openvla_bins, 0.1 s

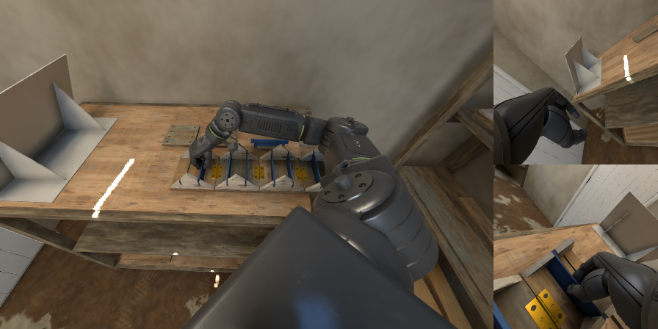R -141 5 613, -3 64 76, -98 15 -16, 0, tips 13 36 104, 17 48 104, 4 45 105, -10 42 102, -23 44 91. L -527 251 224, -12 44 89, 47 81 -34, 12, tips 12 -22 104, 12 -57 105, 5 -37 62, -8 -34 56, -18 -33 50. Base. Head -44 50. Camera 526, 0 -64 -77

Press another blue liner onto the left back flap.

128 130 130 128 128 128 0 128 128 128 128 128 128 128 128 128 128 128 128 128 128 128 128 128 128 128 128 128 38 128 128 128 128 128 128 128 128 128 128 128 128 128 128 128 128 128 128 128 128
